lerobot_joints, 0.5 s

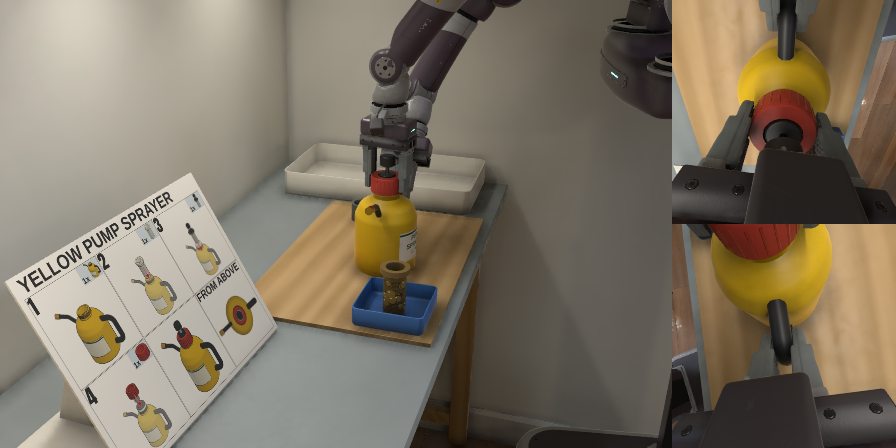R joints -10 65 41 46 68 35 -129, 528 11 120, 11 56 -82, 98 -19 0, 18. L joints -10 62 19 63 0 37 -100, 547 101 183, 0 0 -100, -94 34 0, 59. Torso joints 914. Camera 452 1504 694, 12 -91 -39, -99 -14 0
{"right_j1.pos": -9.7, "right_j2.pos": 65.4, "right_j3.pos": 40.5, "right_j4.pos": 45.5, "right_j5.pos": 68.3, "right_j6.pos": 35.0, "right_j7.pos": -129.2, "right_grip.pos": 19, "left_j1.pos": -10.3, "left_j2.pos": 61.8, "left_j3.pos": 18.6, "left_j4.pos": 62.7, "left_j5.pos": 0.1, "left_j6.pos": 36.8, "left_j7.pos": -99.8, "left_grip.pos": 63, "t1.pos": 913.5}

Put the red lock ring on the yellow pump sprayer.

{"right_j1.pos": -9.6, "right_j2.pos": 65.4, "right_j3.pos": 40.6, "right_j4.pos": 45.4, "right_j5.pos": 68.3, "right_j6.pos": 35.0, "right_j7.pos": -129.4, "right_grip.pos": 8, "left_j1.pos": -10.2, "left_j2.pos": 62.3, "left_j3.pos": 18.9, "left_j4.pos": 62.1, "left_j5.pos": 0.0, "left_j6.pos": 36.8, "left_j7.pos": -161.2, "left_grip.pos": 75, "t1.pos": 913.3}
